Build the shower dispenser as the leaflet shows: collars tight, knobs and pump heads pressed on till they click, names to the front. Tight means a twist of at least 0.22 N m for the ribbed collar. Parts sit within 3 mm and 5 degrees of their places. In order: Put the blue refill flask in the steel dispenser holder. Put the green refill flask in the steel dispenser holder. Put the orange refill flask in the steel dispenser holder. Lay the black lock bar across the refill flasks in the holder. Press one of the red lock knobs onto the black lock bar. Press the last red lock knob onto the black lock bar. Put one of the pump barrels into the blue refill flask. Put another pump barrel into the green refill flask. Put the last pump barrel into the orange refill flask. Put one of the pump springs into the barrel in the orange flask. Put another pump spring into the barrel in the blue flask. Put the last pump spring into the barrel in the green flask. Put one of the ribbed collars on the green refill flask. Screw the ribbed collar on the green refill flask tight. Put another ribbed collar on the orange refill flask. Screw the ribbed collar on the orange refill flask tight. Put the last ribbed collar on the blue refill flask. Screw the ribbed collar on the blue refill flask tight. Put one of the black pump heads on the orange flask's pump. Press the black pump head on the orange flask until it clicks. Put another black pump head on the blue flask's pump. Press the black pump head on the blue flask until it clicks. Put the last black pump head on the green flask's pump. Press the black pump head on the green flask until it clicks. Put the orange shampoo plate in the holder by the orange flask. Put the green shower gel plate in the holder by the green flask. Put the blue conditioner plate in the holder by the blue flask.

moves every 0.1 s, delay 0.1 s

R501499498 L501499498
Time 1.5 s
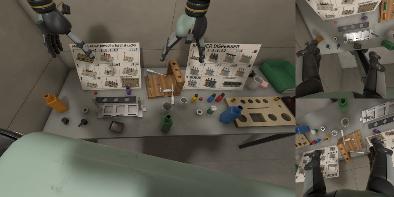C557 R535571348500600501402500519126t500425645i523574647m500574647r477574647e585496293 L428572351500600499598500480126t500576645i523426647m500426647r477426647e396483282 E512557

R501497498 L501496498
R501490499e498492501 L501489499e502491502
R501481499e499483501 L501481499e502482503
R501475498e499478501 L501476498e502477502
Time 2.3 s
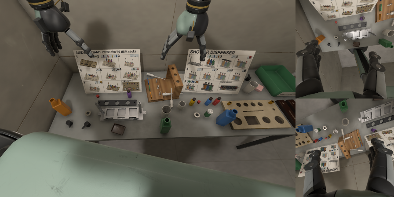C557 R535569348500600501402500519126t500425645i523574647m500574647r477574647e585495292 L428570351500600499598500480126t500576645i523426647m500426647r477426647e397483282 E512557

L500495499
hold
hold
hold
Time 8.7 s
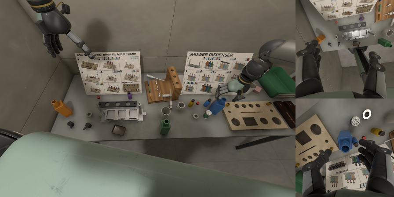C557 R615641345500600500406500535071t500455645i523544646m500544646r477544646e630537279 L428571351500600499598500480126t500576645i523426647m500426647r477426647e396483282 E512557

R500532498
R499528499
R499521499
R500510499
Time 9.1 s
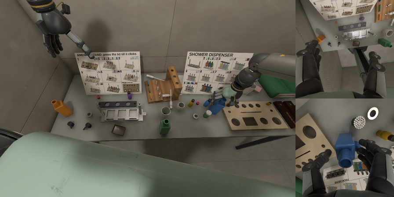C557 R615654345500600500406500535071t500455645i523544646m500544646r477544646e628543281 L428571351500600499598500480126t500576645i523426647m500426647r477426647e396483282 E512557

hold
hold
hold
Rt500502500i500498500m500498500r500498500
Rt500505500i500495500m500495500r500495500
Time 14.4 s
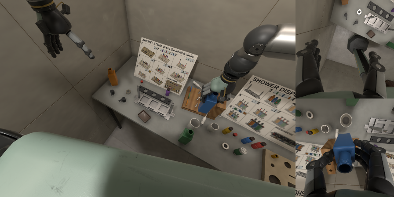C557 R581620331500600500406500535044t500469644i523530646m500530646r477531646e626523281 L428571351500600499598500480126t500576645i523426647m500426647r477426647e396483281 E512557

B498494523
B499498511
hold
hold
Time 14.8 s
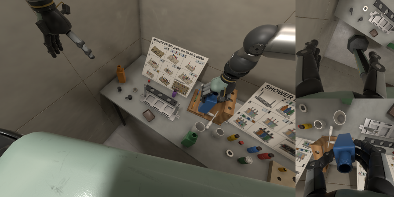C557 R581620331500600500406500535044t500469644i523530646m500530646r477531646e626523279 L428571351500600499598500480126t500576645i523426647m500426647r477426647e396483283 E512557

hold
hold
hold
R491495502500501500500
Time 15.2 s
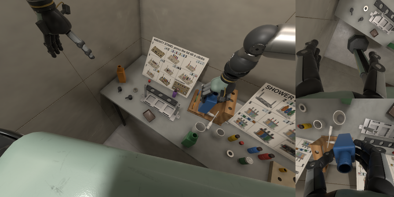C557 R581620331500600500406500535044t500469644i523530646m500530646r477531646e626523279 L428571351500600499598500480126t500576645i523426647m500426647r477426647e396483282 E512557

R480491507500503500500
R470487512500504500500
R462483515500505500500e470484523
R459482516500505500500e463478524
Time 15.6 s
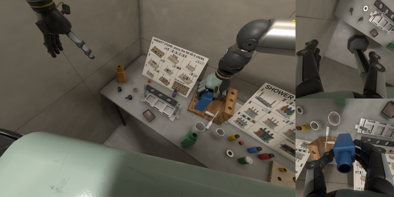C557 R571616335500600500408500539044t500469644i523530646m500530646r477531646e617519286 L428571351500600499598500480126t500576645i523426647m500426647r477426647e396483282 E512557

R458482517501505500500e463484523
R456488517501506500500e462494525
R456496517500506500500
R459508516500505500500
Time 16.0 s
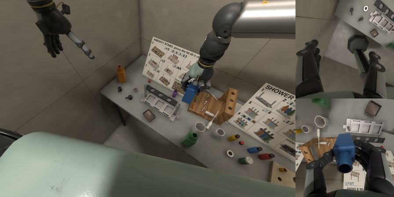C557 R552610343500600500412500547044t500469644i523530646m500530646r477531646e602515296 L428571351500600499598500480126t500576645i523426647m500426647r477426647e397483282 E512557

R463520515501505500500
R469530513501505500500
R474537510501504501500
R476541508501503501500e473527517
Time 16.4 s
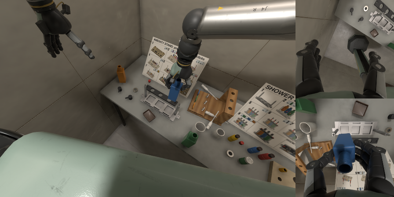C557 R536620349501600500415501553044t500469644i523530646m500530646r477531646e588524306 L428571351500600499598500480126t500576645i523426647m500426647r477426647e397483282 E512557

R477541508501503500500e473529515
R477538508501503500500e474531513
R480534507
R487526505501501501500
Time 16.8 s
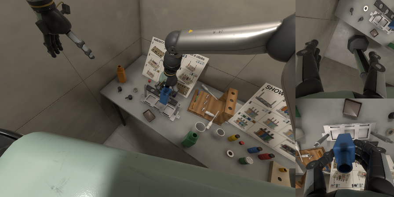C557 R525638353500600500418500557044t500469644i523530646m500530646r477531646e577536311 L428571351500600499598500480126t500576645i523426647m500426647r477426647e397483282 E512557

R494517502501501500500
R499510499500501500500
R500504499
R500501498
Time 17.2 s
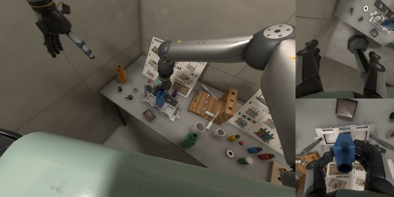C557 R523645354500600500419500558044t500469644i523530646m500530646r477531646e574540312 L428571351500600499598500480126t500576645i523426647m500426647r477426647e397483282 E512557

hold
R501499499
hold
hold
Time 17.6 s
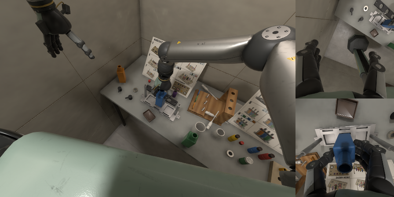C557 R522646354500600500419500558044t500469644i523530646m500530646r477531646e574540312 L428571351500600499598500480126t500576645i523426647m500426647r477426647e397483282 E512557

hold
hold
hold
R501499499
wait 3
R501498500
R501498501501500501500
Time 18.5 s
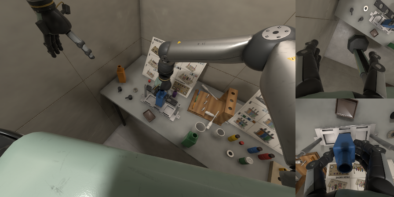C557 R523646355500600500419500558044t500469644i523530646m500530646r477531646e574540312 L428571351500600499598500480126t500576645i523426647m500426647r477426647e397483282 E512557

R501502500
R502507499
R502509499
R501508499
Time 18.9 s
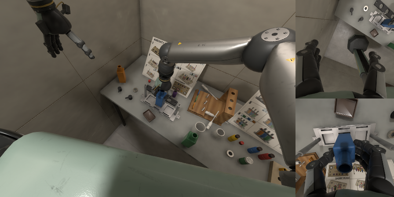C557 R523648355499600501419499558044t500469644i523530646m500530646r477531646e574542312 L428571351500600499598500480126t500576645i523426647m500426647r477426647e397483282 E512557

R500507498
R500507498
R501506499
R501505499
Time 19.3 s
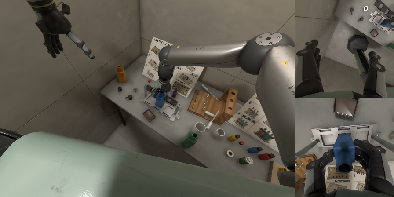C557 R523652355499600501419499558044t500469644i523530646m500530646r477531646e574545312 L428571351500600499598500480126t500576645i523426647m500426647r477426647e397483282 E512557

hold
R501501499
hold
hold
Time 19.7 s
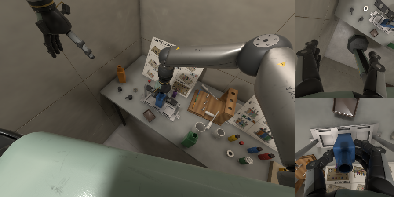C557 R523653355499600501419499558046t500467645i523531647m500531647r477531647e574545313 L428571351500600499598500480126t500576645i523426647m500426647r477426647e397483282 E512557

hold
Rt500512498i500493499m500493499r500493499
Rt500499500i500499500m500499500r500499500
Ri500501500m500501500r500501500
hold
Rt500500499i500501500m500501500r500501500
Ri500501500m500501500r500501500
Rt500496500i500505500m500505500r500505500
Rt500491501i500509500m500509500r500508500
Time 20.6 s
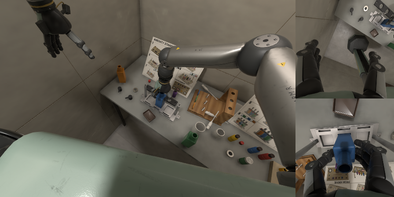C557 R523653355499600501419499558049t500466644i523533647m500533647r477533647e574545312 L428571351500600499598500480126t500576645i523426647m500426647r477426647e397483282 E512557

R500499498r500508500
Rr500505500
Ri500502500m500502500
Rt500499500
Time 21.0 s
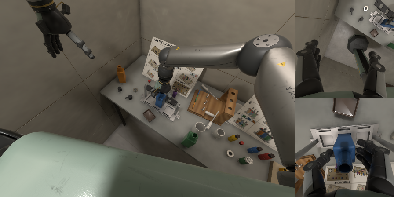C557 R523653355499600501419499558066t500458645i523541647m500541647r477541647e574545312 L428571351500600499598500480126t500576645i523426647m500426647r477426647e397483282 E512557

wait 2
R501488499
R501476499
R502464498e504478498
R504458494e507472496
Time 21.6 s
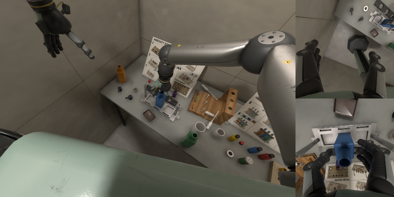C557 R523646355499600501419499558066t500458645i523541647m500541647r477541647e576539312 L428571351500600499598500480126t500576645i523426647m500426647r477426647e397483282 E512557

R509455488
R515457481
R519459477
R521461474e526473485
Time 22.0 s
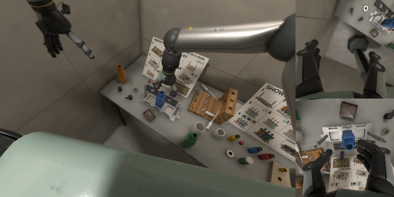C557 R527627350499600501419499558066t500458645i523541647m500541647r477541647e586527307 L428571351500600499598500480126t500576645i523426647m500426647r477426647e397483282 E512557

R522461473e522465481
R521462473e521466479
R520462473499501500500e519466477
R521461473e518466474
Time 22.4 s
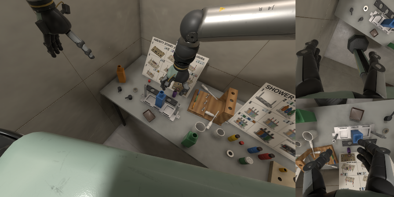C557 R536610339499600501419499558066t500458645i523541647m500541647r477541647e597512298 L428571351500600499598500480126t500576645i523426647m500426647r477426647e396483282 E512557

R521462474499500499500e519472473
R521462474e519476472
R520464475e515472469
R518468477e512475470
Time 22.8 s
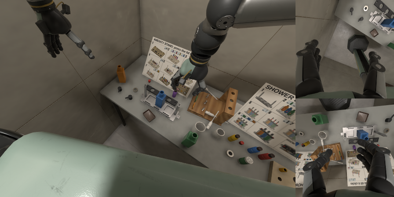C557 R545594328500600501419499558066t500458645i523541647m500541647r477541647e605499284 L428571351500600499598500480126t500576645i523426647m500426647r477426647e397483282 E512557

R514475482e510485478
R510482488499500500500
R505490494
R502497497
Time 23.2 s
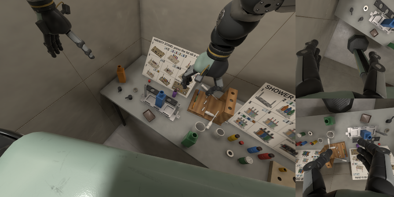C557 R550584322500600501419499558066t500458645i523541647m500541647r477541647e609495277 L428571351500600499598500480126t500576645i523426647m500426647r477426647e397483283 E512557

hold
hold
B500500499
B496502489
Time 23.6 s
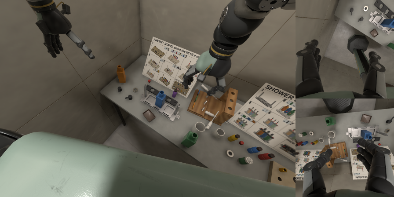C557 R550584321500600500419500558066t500458645i523541647m500541647r477541647e609495276 L428571351500600499598500480126t500576645i523426647m500426647r477426647e397483282 E512557

B490505472
B484507456
B480509446
B480509445
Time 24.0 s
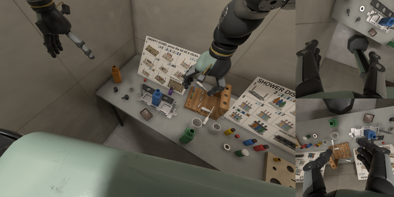C557 R550584320500600500419500558066t500458645i523541647m500541647r477541647e610494272 L428572350500600499598500480126t500576645i523426647m500426647r477426647e397483282 E512557

B483508454
B489505470
hold
hold
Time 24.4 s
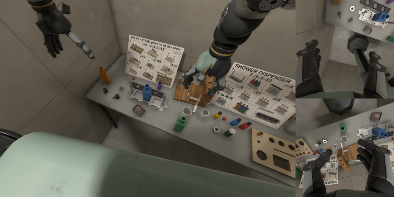C557 R551584322500600501419499558066t500458645i523541647m500541647r477541647e609495279 L428571352500600500598500480126t500576645i523426647m500426647r477426647e397483285 E512557

hold
hold
hold
hold
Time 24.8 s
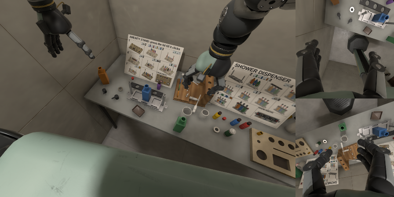C557 R550584321500600500419500558066t500458645i523541647m500541647r477541647e609495276 L428572351500600499598500480126t500576645i523426647m500426647r477426647e396483282 E512557

hold
hold
hold
hold
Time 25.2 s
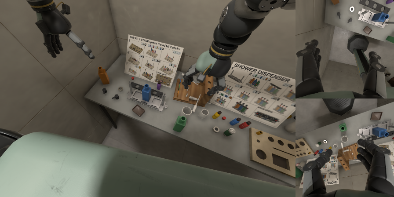C557 R550584321500600500419500558066t500458645i523541647m500541647r477541647e609495277 L428571351500600499598500480126t500576645i523426647m500426647r477426647e397483283 E512557

R501500498 L501500498
R501503497e500505501 L500503497e501505502
R500510498e499512501 L500509497e502511502
R500517499e499518501 L501516499e502518502
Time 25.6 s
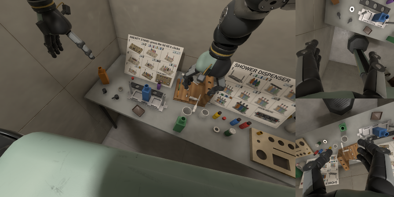C557 R551584321500600500419500558066t500458645i523541647m500541647r477541647e609496277 L428572351500600499598500480126t500576645i523426647m500426647r477426647e396484283 E512557

R501522499e499522502 L501522500e501521503
R501525499e500524503 L501526499e500523504
R501525499e500523503 L500524498e500522503
R500522498e500522502 L500521498e501521502
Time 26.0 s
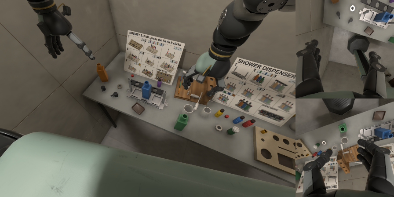C557 R551586321500600500419500558066t500458645i523541647m500541647r477541647e609497277 L428573351500600499598500480126t500576645i523426647m500426647r477426647e396485283 E512557

R500519498e500521501 L501518498e501520502
R501518498e499520500 L501517498e502520502
R501519499e499521501 L501519499e502520502
R500520499e499521501 L500520499e502521502
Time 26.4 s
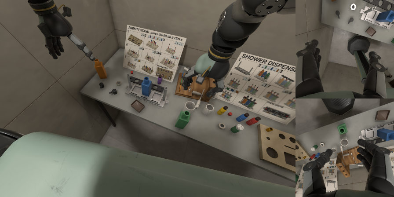C557 R551586321500600500419500558066t500458645i523541647m500541647r477541647e609497278 L428573351500600499598500480126t500576645i523426647m500426647r477426647e396485283 E512557

R500520499e499521501 L500520499e502521502
R501519499e500521501 L501519499e502521502
R501520498e500521501 L501519499e501521502
R501520498e500521501 L501519499e501520502
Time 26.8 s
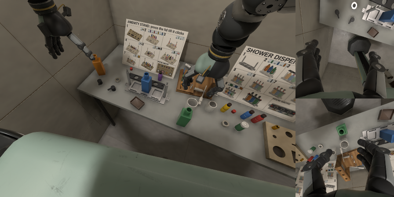C557 R551585321500600500419500558066t500458645i523541647m500541647r477541647e609497277 L428573351500600499598500480126t500576645i523426647m500426647r477426647e396485283 E512557

R500516499e499519500 L500516498e503518501
R500509499e498514498 L500509498e503514500
hold
hold
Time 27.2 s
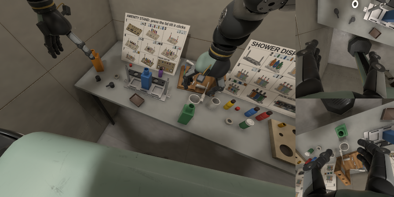C557 R550584321500600500419500558066t500458645i523541647m500541647r477541647e609494277 L428571351500600499598500480126t500576645i523426647m500426647r477426647e396483282 E512557

hold
hold
hold
R500511495500495500500t500497500i500502500m500502500r500503500 L501500499
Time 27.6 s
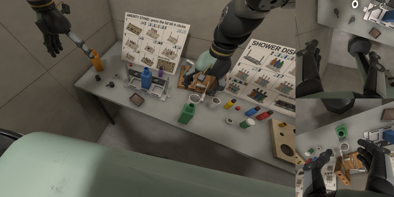C557 R550584321500600500419500558066t500458645i523541647m500541647r477541647e609495277 L428571351500600499598500480126t500576645i523426647m500426647r477426647e396483283 E512557

R499522490500490500500i500503500m500503500
R499530485500486500500
R498534484500485500500
R499529488500489500500
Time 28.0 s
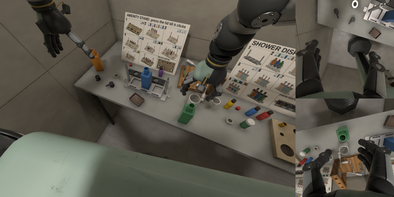C557 R550594317500600500410500545070t500455645i523543647m500543647r477543647e611500280 L428571351500600499598500480126t500576645i523426647m500426647r477426647e397483283 E512557

R500520493500494501500e500508506
R500511496500497501500
R500505497
hold
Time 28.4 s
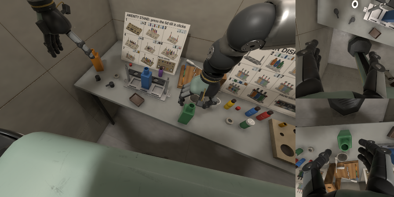C557 R549602315500600500407500536071t500455645i523543647m500544647r477543647e611502282 L428571351500600499598500480126t500576645i523426647m500426647r477426647e396483283 E512557

R501500499500500500500
hold
hold
R500509499
R500520498500499500500
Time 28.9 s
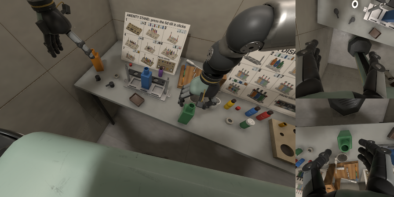C557 R550603315500600500407500536071t500455645i523544647m500544647r477543647e611503283 L428571351500600499598500480126t500576645i523426647m500426647r477426647e396483283 E512557

R501528498
R501531499
R500527499
R500520498
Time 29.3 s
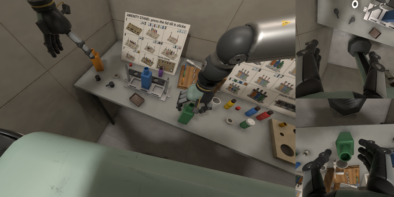C557 R550615315500600499407500536071t500455645i523544647m500544647r477543647e610511288 L428571351500600499598500480126t500576645i523426647m500426647r477426647e396483283 E512557

R501510498e498504504
hold
R500499499
hold
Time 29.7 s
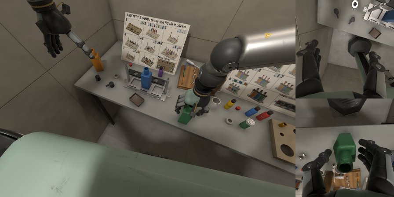C557 R550619314500600500407500536071t500455645i523544647m500544647r477543647e610511289 L428571351500600499598500480126t500576645i523426647m500426647r477426647e396483283 E512557

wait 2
Rt500503500i500496500m500497500r500497500
Rt500507500i500493500m500493500r500493500
Rt500510500i500490500m500490500r500490500
Rt500512500i500489500m500489500r500489500
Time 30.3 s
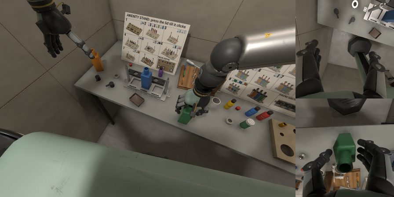C557 R550619315500600500407500536063t500459645i523539647m500539647r477539647e610511289 L428571351500600499598500480126t500576645i523426647m500426647r477426647e396483283 E512557

Rt500512500i500488500m500488500r500488500
Rt500504500i500498500m500498500r500498500
Rt500511497i500495499m500495499r500495499
Rt500520494i500491498m500492498r500491498
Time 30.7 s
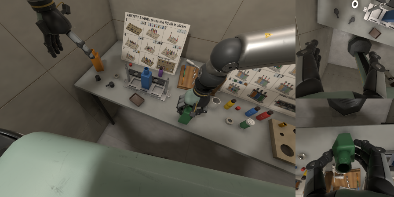C557 R550619315500600500407500536047t500467645i523531647m500531647r477531647e610511289 L428571351500600499598500480126t500576645i523426647m500426647r477426647e396483283 E512557

Rt500524492i500488497m500488497r500488497
Rt500522493i500488497r500488497
Rt500523493i500485497m500486497r500485497
hold
Ri500486497r500486497
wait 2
R499489499501498500500
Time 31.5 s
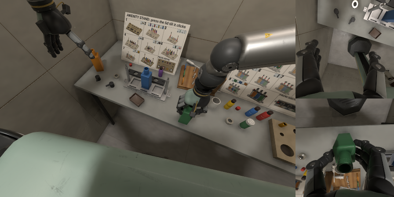C557 R550619315500600500407500536044t500469644i523530647m500531647r477531647e610511289 L428571351500600499598500480126t500576645i523426647m500426647r477426647e396483283 E512557

R496478501501495500500
R487473507500486500500
R478474513499477500500
R471478517500471500500e471483509
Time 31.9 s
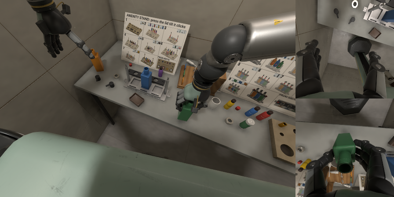C557 R544609318500600500401500516044t500469644i523530647m500531647r477531647e605505289 L428571351500600499598500480126t500576645i523426647m500426647r477426647e396483283 E512557

R470485517500469500500e468486511
R470492517500469500500e467492513
R471496517500469501500e468496513
R471498517500469501500e467497512
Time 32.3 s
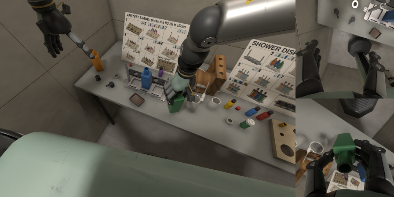C557 R531605325500600500405500469044t500469644i523530647m500531647r477531647e591501294 L428572351500600499598500480126t500576645i523426647m500426647r477426647e397483283 E512557

R471498517501468501500
R471498517501468500500
R471498518500469500500
R472499519500469500500
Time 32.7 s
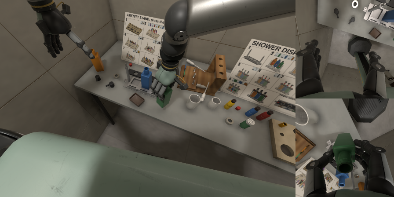C557 R517604333501600500430500428044t500469644i523530647m500531647r477531647e576500298 L428571351500600499598500480126t500576645i523426647m500426647r477426647e397483283 E512557

R475500523501470501500e465500505
R488502533501477501500e471503505
R503504542500486501500e478509507
R513505543500493500500e485513509
